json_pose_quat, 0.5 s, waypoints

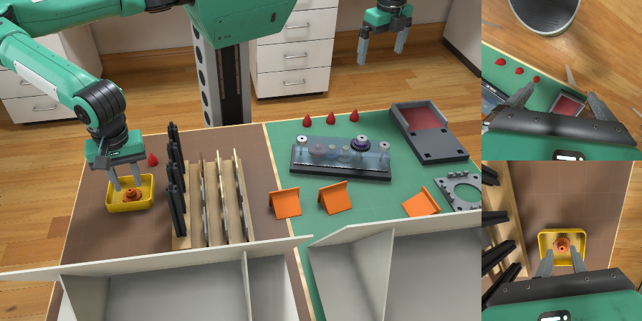R 493 -484 54, 0 0 -100, -17 -98 0, 34. L 451 217 153, 0 0 -100, 0 100 0, 110. Camera 1158 -494 673, -67 29 -68, 43 90 -5
{"right": {"position": [0.493, -0.484, 0.054], "rotation": [0.001, -0.996, 0.087, 0.000], "gripper": 0.034}, "left": {"position": [0.451, 0.217, 0.153], "rotation": [0.002, 0.000, -1.000, 0.000], "gripper": 0.110}}

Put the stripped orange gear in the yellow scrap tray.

{"right": {"position": [0.478, -0.476, 0.129], "gripper": 0.110}, "left": {"position": [0.451, 0.216, 0.153], "rotation": [0.001, 0.000, -1.000, 0.000]}}
